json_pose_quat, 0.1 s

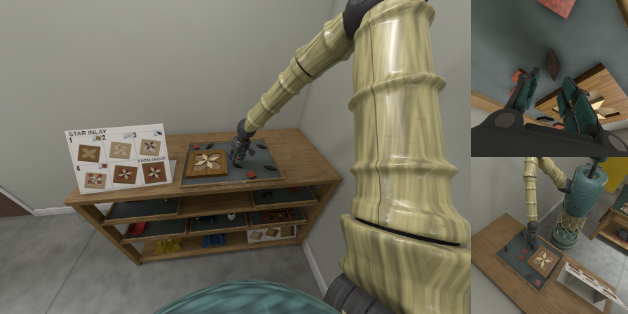R 773 -266 66, 34 8 -94, -23 97 0, 43. Camera 131 -30 611, 74 -27 -62, -34 -94 0
{"arm": {"position": [0.773, -0.266, 0.066], "rotation": [0.178, -0.111, 0.978, 0.023], "gripper": 0.043}}

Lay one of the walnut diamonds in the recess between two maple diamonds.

{"arm": {"position": [0.774, -0.265, 0.063], "rotation": [0.178, -0.109, 0.978, 0.022]}}
